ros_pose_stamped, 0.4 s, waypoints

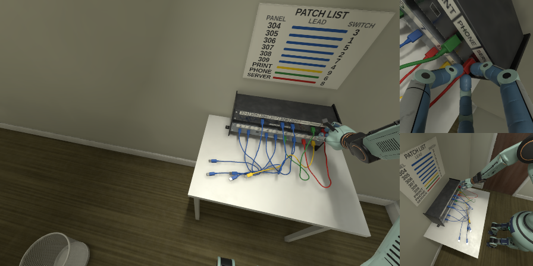R 609 -208 173, 74 -2 -67, 27 -91 33, 10, tips 0 -14 147, 14 8 147, -9 4 146. Base. Camera 47 226 758, 61 13 -78, 21 -98 0
pose: {position: {x: 0.6085, y: -0.2075, z: 0.1729}, orientation: {x: 0.892, y: 0.194, z: 0.396, w: 0.098}}
gripper: {position: 0.0100}
thumb: {thumb_x: 0.0000, thumb_y: -0.0139, thumb_z: 0.1469}
index: {index_x: 0.0135, index_y: 0.0077, index_z: 0.1468}
middle: {middle_x: -0.0088, middle_y: 0.0036, middle_z: 0.1460}
base: {forward: 0.0000, left: 0.0000, turn_left: 0.000}

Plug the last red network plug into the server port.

pose: {position: {x: 0.5838, y: -0.2025, z: 0.1913}, orientation: {x: 0.890, y: 0.191, z: 0.401, w: 0.101}}
gripper: {position: 0.0278}
thumb: {thumb_x: 0.0000, thumb_y: -0.0221, thumb_z: 0.1469}
index: {index_x: 0.0175, index_y: 0.0107, index_z: 0.1469}
middle: {middle_x: -0.0201, middle_y: 0.0125, middle_z: 0.1462}
base: {forward: -0.0002, left: 0.0002, turn_left: 0.000}
